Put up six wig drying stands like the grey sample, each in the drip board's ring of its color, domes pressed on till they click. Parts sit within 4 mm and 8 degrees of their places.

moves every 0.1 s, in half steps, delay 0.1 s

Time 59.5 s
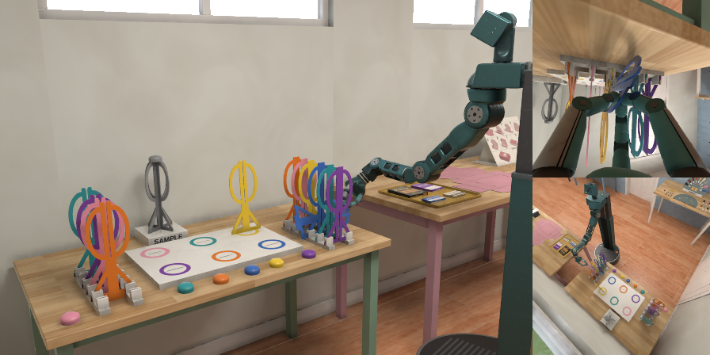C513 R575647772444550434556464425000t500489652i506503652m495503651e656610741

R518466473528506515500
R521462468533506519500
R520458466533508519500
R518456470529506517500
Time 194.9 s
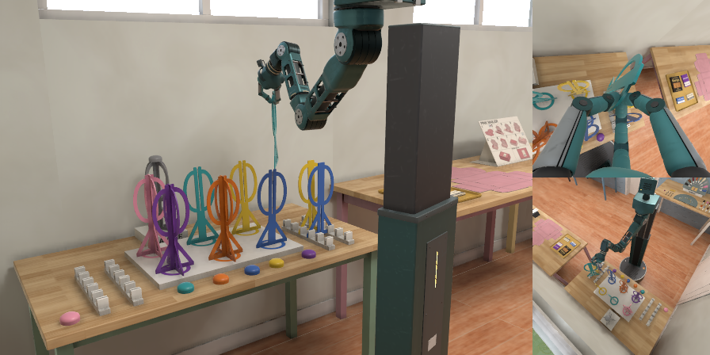C513 R495528735503576565600498497000t500489652i506503651m494503650e526536662

R389450456499468498500t501529480i474480475m525483478
R389458453497466500500t501529480i474480475m525483478
R387472450496466501500t501529480i474480476m525483479
R386482448496466501500t501529480i474480476m525483479
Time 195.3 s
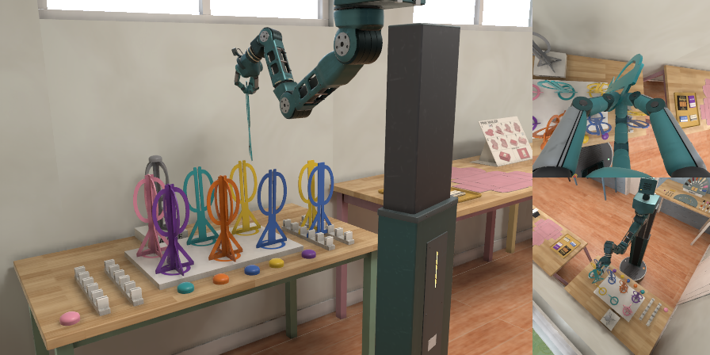C513 R471519726489577562598498521000t500489652i506503651m494503650e515527662

R383492445496464501500t501529480i474480476m525483479
R385496443496464501500t501529480i474480476m525483479
R396500448496468501500t501529480i474480476m525483479
R411500457496472501500t501529480i474480476m525483479
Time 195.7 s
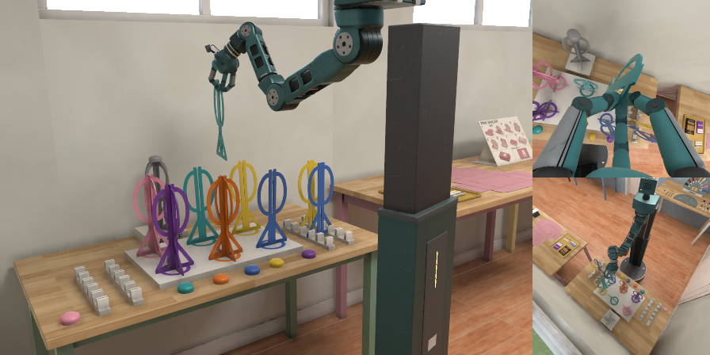C513 R447517714475579555590498544000t500489652i506503651m494503650e505521658

R438506467496480501500t501529480i474480476m524483479
R461508479498486501500t501530480i474480476m524483479
R483508490t501530480i474479476m524483479
R495502496t501530479i475479476m524483479
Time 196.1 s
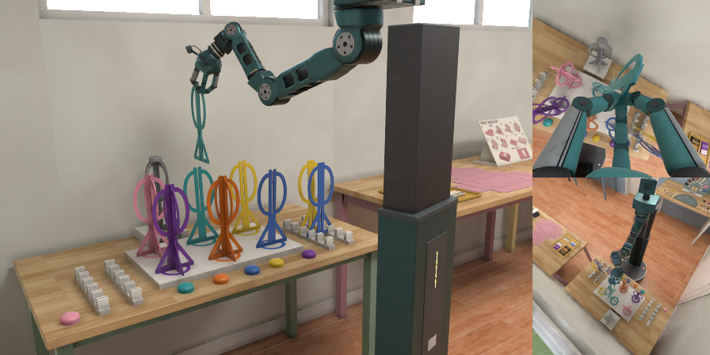C513 R435519708468581550583499555000t500489652i506503651m494503650e502518656

Rt501530479i475479476m524483479
Rt501530479i475479476m524483479
R501502502t501530479i475479476m524483479
R496510508500496503500t501530479i475479476m524483479
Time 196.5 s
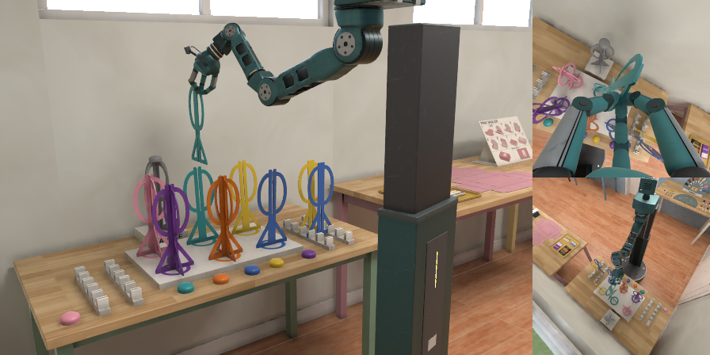C513 R435519708467580550583500555000t500489652i506503651m494503650e502519656

R492518513500494503500t501530479i475479476m524483479
R495524511t501530479i475479476m524483480
R499526506500498500500t501530479i475479476m523483480
R500526500t501530479i475479476m523483480
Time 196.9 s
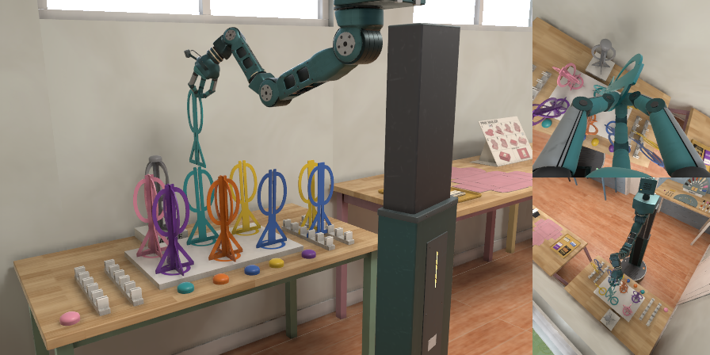C513 R433523710465580548582501558000t500489652i506503651m494503650e503520656

R499520498t501530479i475479476m523483480
R500512497t501530479i475479476m523483480
Rt501530479i475479476m523483480
Rt501530479i475479476m523483480
